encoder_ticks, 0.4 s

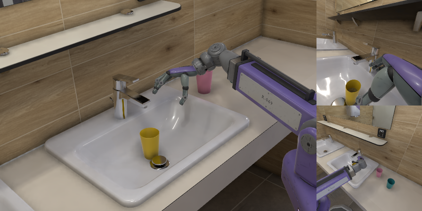R joints 61 97 22 60 -77 -43, 479 -370 1012, 41 40 -82, 91 -26 33, 88, tips 15 -4 122, 21 98 121, 4 99 123, -12 99 120, -28 97 101. Torso joints 569. Camera 482 873 1662, 2 -87 -48, -100 0 -6
2738,3154,22,2733,1173,1557,88,15,-4,122,21,98,121,4,99,123,-12,99,120,-28,97,101,569

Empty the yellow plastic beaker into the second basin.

2682,3105,40,2561,1228,1727,87,15,-4,122,21,99,121,4,99,123,-12,99,120,-28,97,100,569
